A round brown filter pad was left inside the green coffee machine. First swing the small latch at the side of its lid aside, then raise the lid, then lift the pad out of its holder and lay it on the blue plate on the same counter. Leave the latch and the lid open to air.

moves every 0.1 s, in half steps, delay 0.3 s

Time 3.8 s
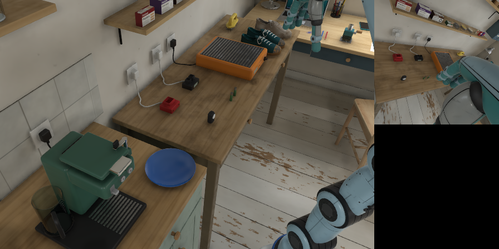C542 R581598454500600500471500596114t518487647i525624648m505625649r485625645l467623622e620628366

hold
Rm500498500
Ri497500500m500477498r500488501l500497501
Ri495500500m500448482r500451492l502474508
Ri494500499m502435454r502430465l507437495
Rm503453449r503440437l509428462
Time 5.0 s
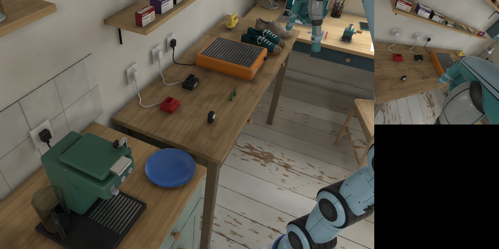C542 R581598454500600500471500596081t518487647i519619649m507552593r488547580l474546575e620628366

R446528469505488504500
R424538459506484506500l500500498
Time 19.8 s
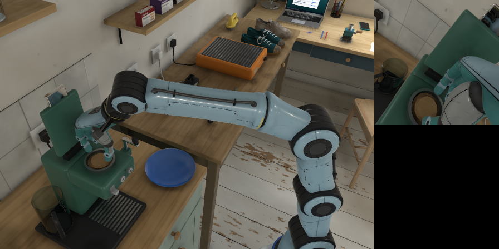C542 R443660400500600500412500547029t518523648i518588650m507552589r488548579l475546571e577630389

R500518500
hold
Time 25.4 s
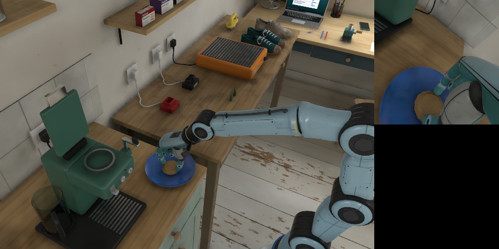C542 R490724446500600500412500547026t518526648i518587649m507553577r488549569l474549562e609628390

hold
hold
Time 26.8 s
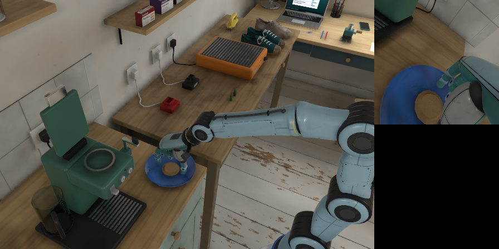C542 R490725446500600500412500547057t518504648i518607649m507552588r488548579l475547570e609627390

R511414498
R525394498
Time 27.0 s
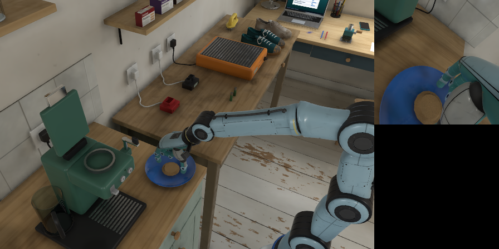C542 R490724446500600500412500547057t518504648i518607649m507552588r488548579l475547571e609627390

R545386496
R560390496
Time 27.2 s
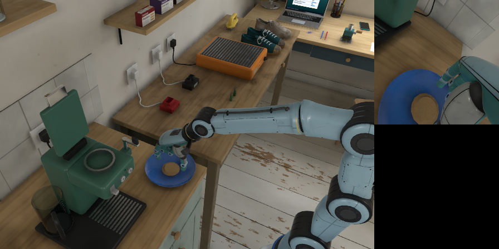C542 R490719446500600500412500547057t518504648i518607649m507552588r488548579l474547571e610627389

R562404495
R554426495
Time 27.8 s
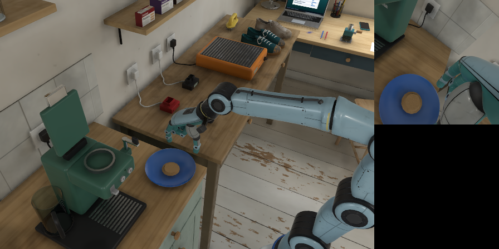C542 R501695444499600500412500548057t518504648i518607649m507552588r488548579l474547571e624627382

hold
R500500500
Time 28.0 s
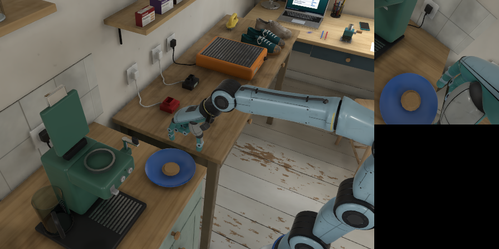C542 R503693444500600500412500547057t518504648i518607649m507552588r488548579l474547571e626628380

hold
hold
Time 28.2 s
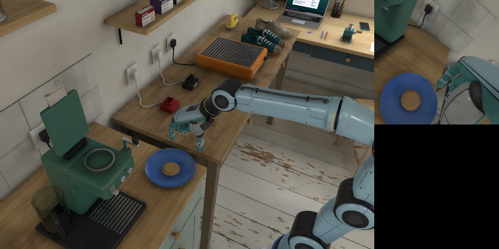C542 R503693444500600500412500547057t518504648i518607649m507552588r488548579l474547571e626628380

hold
hold
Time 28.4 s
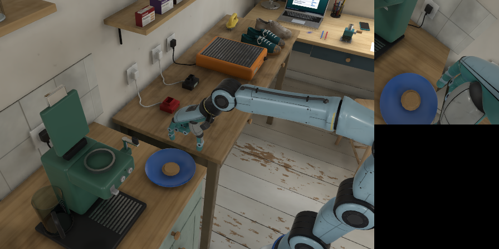C542 R503693444500600500412500547057t518504648i518607649m507552588r488548579l474547571e626628380

hold
hold
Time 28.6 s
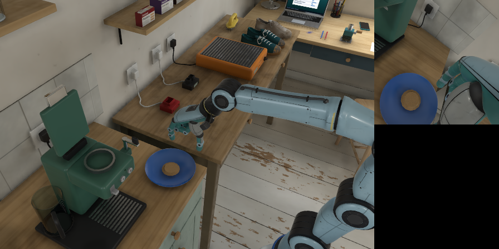C542 R503693444500600500412500547057t518504648i518607649m507552588r488548579l474547571e626628380

hold
hold
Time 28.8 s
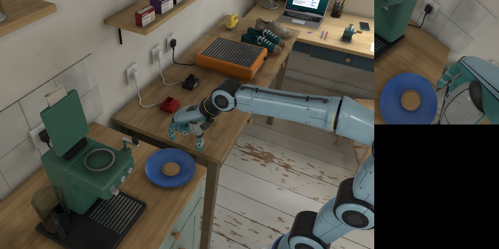C542 R503693444500600500412500547057t518504648i518607649m507552588r488548579l474547571e626628380

done
